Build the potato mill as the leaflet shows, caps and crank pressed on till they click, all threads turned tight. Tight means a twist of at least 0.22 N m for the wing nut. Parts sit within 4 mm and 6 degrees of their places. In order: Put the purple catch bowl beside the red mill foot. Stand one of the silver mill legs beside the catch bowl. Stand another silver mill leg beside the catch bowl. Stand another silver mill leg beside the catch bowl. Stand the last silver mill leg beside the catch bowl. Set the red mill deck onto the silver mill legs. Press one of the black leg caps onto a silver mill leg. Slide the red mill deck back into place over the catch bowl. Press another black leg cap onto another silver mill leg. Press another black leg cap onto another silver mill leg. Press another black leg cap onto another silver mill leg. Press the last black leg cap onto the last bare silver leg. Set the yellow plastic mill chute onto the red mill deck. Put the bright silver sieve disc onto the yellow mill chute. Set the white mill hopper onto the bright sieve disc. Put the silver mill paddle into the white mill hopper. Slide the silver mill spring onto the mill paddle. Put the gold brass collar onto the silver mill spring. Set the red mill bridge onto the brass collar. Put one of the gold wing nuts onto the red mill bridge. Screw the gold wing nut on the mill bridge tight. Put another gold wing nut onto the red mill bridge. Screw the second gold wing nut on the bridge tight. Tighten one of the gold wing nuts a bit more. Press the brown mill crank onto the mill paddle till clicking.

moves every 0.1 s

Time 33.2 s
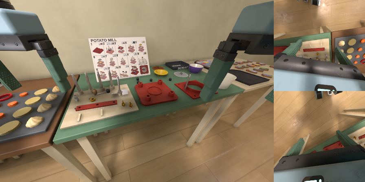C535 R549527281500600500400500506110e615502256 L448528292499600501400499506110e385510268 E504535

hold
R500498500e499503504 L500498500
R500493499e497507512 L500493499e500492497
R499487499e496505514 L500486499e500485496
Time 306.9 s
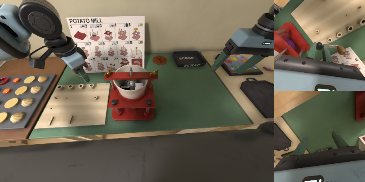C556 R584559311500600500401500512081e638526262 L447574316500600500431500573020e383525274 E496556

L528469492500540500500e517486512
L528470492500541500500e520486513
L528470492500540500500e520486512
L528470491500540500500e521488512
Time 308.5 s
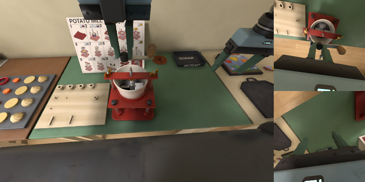C556 R584559311500600500401500512081e638526262 L494537302500600500600500494020e422503288 E496556

L507523497500506500500
L502519499
L500510500
L500503500
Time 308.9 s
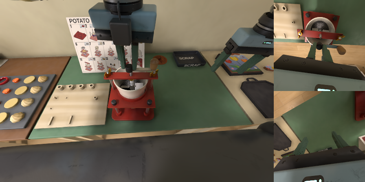C556 R584559311500600500401500512081e638526262 L496545301500600500599500488020e422507289 E496556

hold
L500500500
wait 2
L501500506
L501501512
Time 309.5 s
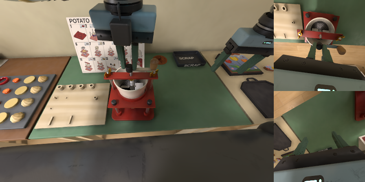C556 R584559311500600500401500512081e638526262 L496545302500600500599500488020e423507290 E496556

L502502513
L502502511
L501501507
hold
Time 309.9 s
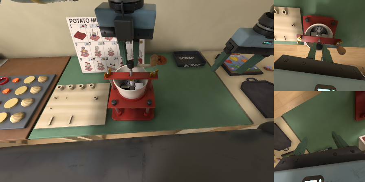C556 R584559311500600500401500512081e638526262 L497546307500600500599500488020e424508290 E496556

hold
hold
L500501500
L500503499500499500500
L500505499
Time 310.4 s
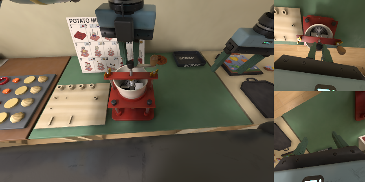C556 R584559311500600500401500512081e638526262 L497547307500600500599500489020e424509290 E496556

L500506500
L500506500
L500505500
L500504500
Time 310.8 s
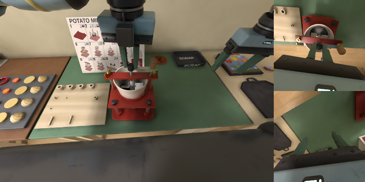C556 R584559311500600500401500512081e638526262 L497549307500600500599500489020e424510291 E496556

Le499498499
hold
hold
hold
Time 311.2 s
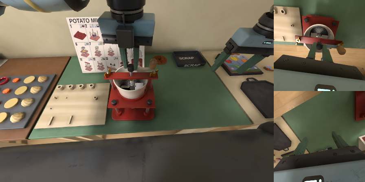C556 R584559311500600500401500512081e638526262 L497550307499600500599501489020e424510291 E496556

L500504500
L500508500
L500510500
L500513500
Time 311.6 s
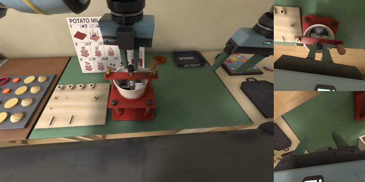C556 R584559311500600500401500512081e638526262 L497550307500600501599500489021e423510291 E496556

L500514500
L500513500
L500508500499500500500
L500503500
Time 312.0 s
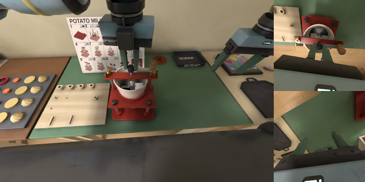C556 R584559311500600500401500512081e638526262 L497551307500600501599500489021e423511291 E496556

L500502500
hold
hold
hold
L500501500
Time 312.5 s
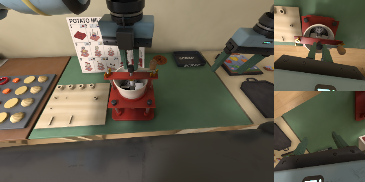C556 R584559311500600500401500512081e638526262 L497551307500600500599500489021e423511291 E496556

L500501500500500500513
hold
hold
hold
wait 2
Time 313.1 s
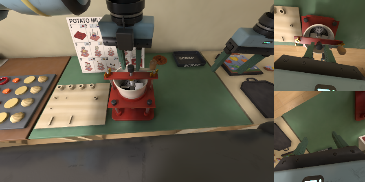C556 R584559311500600500401500512081e638526262 L497551307500600500599500489034e423511291 E496556

L500486500
L497472500500500500506e501484494
L484468497e491483491
L469472495500500500510e475484486
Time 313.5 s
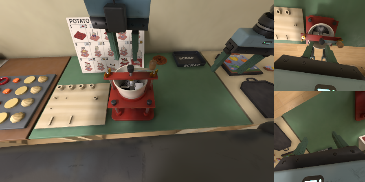C556 R584559311500600500401500512081e638526262 L492540306500600500599500489046e421506289 E496556

L456480495e463490483
L450488494500500500508e458499483
L448493493e456503481
L450494493500500501504e459496475
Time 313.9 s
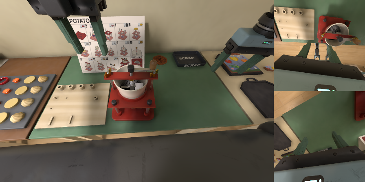C556 R584559311500600500401500512081e638526262 L471535303500600501599500489060e404504281 E496556

L459495494e467497477
L470495496e477500483
L485498498
hold
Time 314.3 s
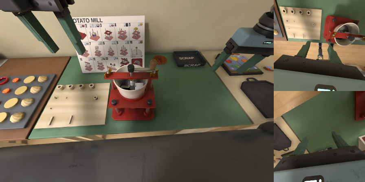C556 R584559311500600500401500512081e639526262 L460533302500600501599500489059e393503273 E496556

hold
hold
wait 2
L500500501
hold
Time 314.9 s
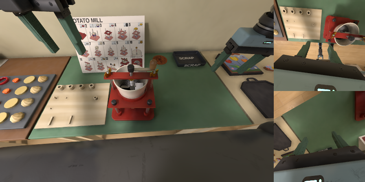C556 R584559311500600500401500512081e638526262 L460533302499600500599501489059e393503273 E496556

L500500500
hold
hold
hold
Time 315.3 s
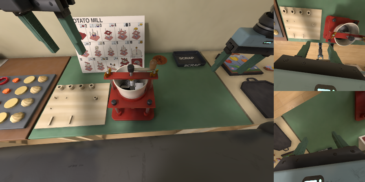C556 R584559311500600500401500512081e638526262 L460533302499600500599501489059e393503273 E496556

hold
hold
hold
hold
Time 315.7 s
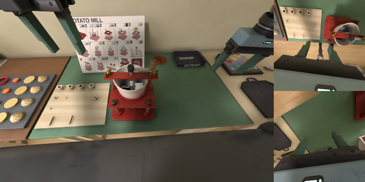C556 R584559311500600500401500512081e638526262 L460533302499600500599501489059e393503273 E496556

done
